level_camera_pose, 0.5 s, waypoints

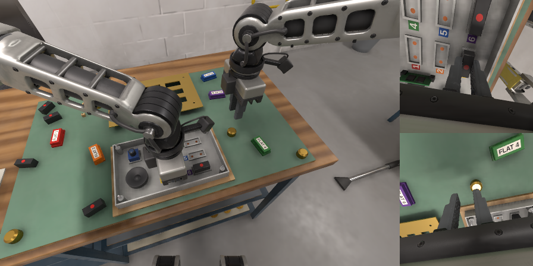R 95 361 344, 0 100 0, 30 0 -95, 23. L -61 411 189, 0 100 0, 29 0 -96, 15. Base. Head 0 53. Camera 449, 0 80 60, 100 0 0
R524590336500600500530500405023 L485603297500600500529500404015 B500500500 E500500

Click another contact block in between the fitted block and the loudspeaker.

L485603297500600500529500404030
